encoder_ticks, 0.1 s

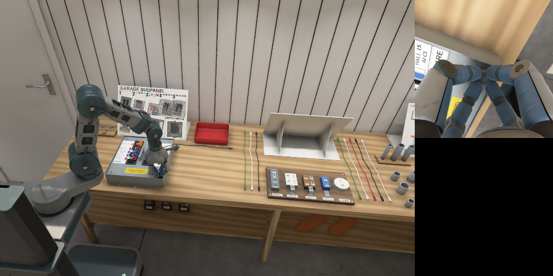R joints 48 14 12 129 0 39 142, 311 -384 895, 0 0 -100, -91 40 0, 16, tips 0 -18 157, 18 0 158, 0 17 157, -17 0 157. Torso joints 596. Base. Camera -635 -696 1939, 76 6 -65, 9 -100 1
2598,2203,2180,3521,2044,2492,3665,16,0,-18,157,18,0,158,0,17,157,-17,0,157,596,0,0,2048

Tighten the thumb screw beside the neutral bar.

2631,2151,2171,3525,2045,2498,3496,9,0,-14,156,13,0,156,0,12,155,-12,0,155,596,0,0,2048
